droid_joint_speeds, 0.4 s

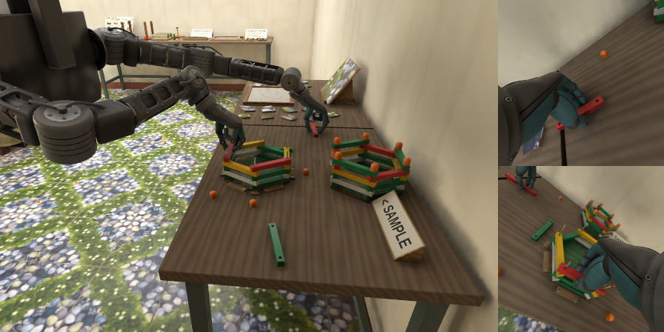R joints 74 2 -83 87 38 -83 71, 527 153 882, 1 -1 -100, 98 22 1, 11, tips 15 33 124, 23 58 125, 6 60 125, -10 43 56. L joints 70 47 -73 42 69 -46 17, 718 549 816, 0 0 -100, -95 -31 0, 28, tips 15 -25 125, 23 -68 126, 6 -68 125, -10 -40 66. Torso joints 267. Base. Camera 892 -623 1280, -32 82 -48, 93 36 -1

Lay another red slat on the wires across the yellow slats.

[0.00, 0.00, 0.00, 0.00, 0.00, 0.00, 0.00, 1.00, -0.004, -0.019, 0.007, 0.002, 0.016, 0.006, 0.001, 0.006, 0.004, 0.000, 0.000, 0.000, 0.00, 0.00, 0.00, 0.00, 0.00, 0.00, 0.00, 0.78, 0.000, -0.015, 0.000, 0.000, 0.017, 0.000, 0.000, 0.012, 0.000, 0.000, 0.000, 0.000, 0.000, 0.000, 0.000, 0.000]
